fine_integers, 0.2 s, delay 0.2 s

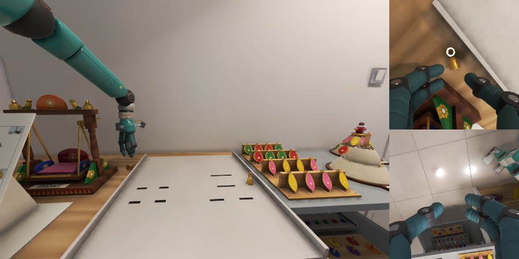R 362 -407 328, 1 1 -100, -65 76 0, 29, tips 0 -24 145, 12 23 146, -12 23 147. L 340 647 75, -5 -5 -100, 9 -99 5, 28, tips 0 23 145, 12 -22 147, -12 -22 147. Base. Head 46 11. Camera 173 67 286, 68 70 -20, 72 -70 0
36231,-40709,32793,-10789,29335,110,2936,0,-2366,14530,1151,2269,14634,-1151,2291,14673,33970,64679,7539,30862,1384,-830,2758,0,2297,14545,1151,-2169,14674,-1152,-2172,14660,0,0,0,7985,2002

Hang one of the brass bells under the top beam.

36251,-40687,32742,-10792,29339,112,2979,0,-2386,14564,1151,2302,14643,-1152,2325,14682,33938,64837,4051,30727,2866,-806,2748,0,2309,14542,1152,-2181,14669,-1151,-2184,14654,6,-4,-1,7956,2002
